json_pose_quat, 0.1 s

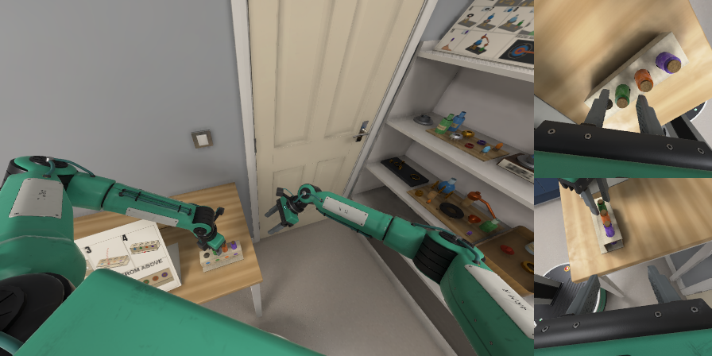R 535 138 146, -31 63 -71, 90 44 0, 70. L 396 328 78, 0 1 -100, -24 -97 -1, 40. Base. Camera 136 27 794, 69 21 -69, 29 -96 0
{"right": {"position": [0.535, 0.138, 0.146], "rotation": [0.323, -0.487, -0.786, -0.200], "gripper": 0.070}, "left": {"position": [0.396, 0.328, 0.078], "rotation": [0.006, -0.992, 0.123, -0.001], "gripper": 0.040}, "base": [0.000, 0.000, 0.000]}

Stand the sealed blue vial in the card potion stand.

{"right": {"position": [0.535, 0.138, 0.147]}, "left": {"position": [0.408, 0.337, 0.118]}}
